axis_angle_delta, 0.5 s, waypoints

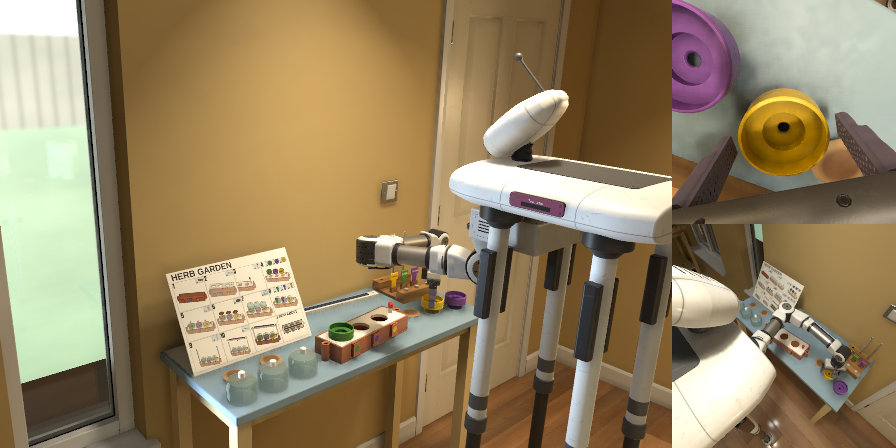R 623 -233 47, 0 1 -100, -62 79 1, 94. Base. Camera -710 1349 900, 74 -62 -28, -64 -77 3

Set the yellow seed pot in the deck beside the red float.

position: 0.0 0.0 -0.7; rotation: -0.62 0.08 -0.78 0.3; gripper: 4.4
base: 0.0 0.0 0.0
